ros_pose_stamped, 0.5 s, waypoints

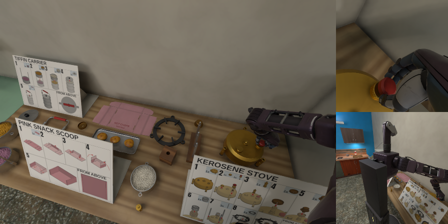R 413 -453 126, 0 0 -100, -25 -97 0, 23, tips 11 20 104, 20 57 106, 5 56 105, -9 35 47, -18 35 43. Base. Camera 126 -10 756, 62 -5 -78, -8 -100 0
pose: {position: {x: 0.4132, y: -0.4531, z: 0.1259}, orientation: {x: -0.992, y: 0.127, z: 0.001, w: 0.001}}
gripper: {position: 0.0233}
thumb: {thumb_x: 0.0114, thumb_y: 0.0204, thumb_z: 0.1044}
index: {index_x: 0.0201, index_y: 0.0566, index_z: 0.1056}
middle: {middle_x: 0.0049, middle_y: 0.0560, middle_z: 0.1046}
ring: {ring_x: -0.0085, ring_y: 0.0351, ring_z: 0.0469}
little: {little_x: -0.0183, little_y: 0.0354, little_z: 0.0428}
base: {forward: 0.0000, left: 0.0000, turn_left: 0.000}

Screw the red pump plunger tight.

pose: {position: {x: 0.4155, y: -0.4528, z: 0.1261}, orientation: {x: -0.945, y: 0.327, z: 0.001, w: 0.002}}
gripper: {position: 0.0304}
thumb: {thumb_x: 0.0120, thumb_y: 0.0159, thumb_z: 0.1044}
index: {index_x: 0.0204, index_y: 0.0614, index_z: 0.1057}
middle: {middle_x: 0.0049, middle_y: 0.0608, middle_z: 0.1051}
ring: {ring_x: -0.0085, ring_y: 0.0344, ring_z: 0.0469}
little: {little_x: -0.0179, little_y: 0.0351, little_z: 0.0428}
base: {forward: 0.0000, left: -0.0002, turn_left: 0.000}
